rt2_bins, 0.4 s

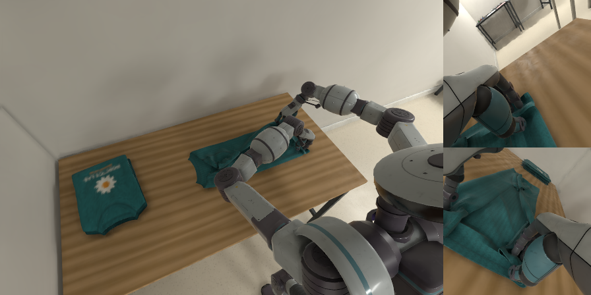R 818 -268 22, 1 4 -100, -1 100 4, 21, tips 21 36 153, 30 78 155, 6 77 154. L 626 -264 23, 1 -1 -100, -1 100 -1, 19, tips 22 -37 153, 30 -76 155, 6 -77 154. Base. Camera 99 501 1080, 53 -26 -81, -40 -92 3

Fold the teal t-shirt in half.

0 128 133 128 128 128 128 240 128 132 128 128 123 128 128 123 128 128 132 128 128 128 128 249 128 123 128 128 135 127 128 133 128 128 128 128
